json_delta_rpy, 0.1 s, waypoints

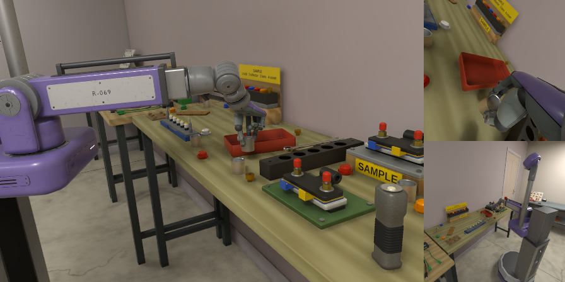R 613 131 72, 0 0 -100, 58 81 0, 32, tips 15 22 122, 24 68 123, 6 69 123, -8 30 72, -16 31 63. Base. Camera 540 -893 387, -3 96 -29, 100 1 -8

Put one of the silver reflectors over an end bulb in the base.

{"arm": {"position": {"x": -27.5, "y": 93.8, "z": 18.7}, "rotation": {"roll": 0.2, "pitch": 0.3, "yaw": 0.1}, "grip": 0.18, "thumb": {"thumb_x": 1.0, "thumb_y": 19.8, "thumb_z": -5.4}, "index": {"index_x": -1.0, "index_y": -10.1, "index_z": -2.2}, "middle": {"middle_x": -0.8, "middle_y": -10.7, "middle_z": -3.4}, "ring": {"ring_x": 0.0, "ring_y": -1.3, "ring_z": -5.0}, "little": {"little_x": 0.0, "little_y": -0.9, "little_z": -4.7}}}
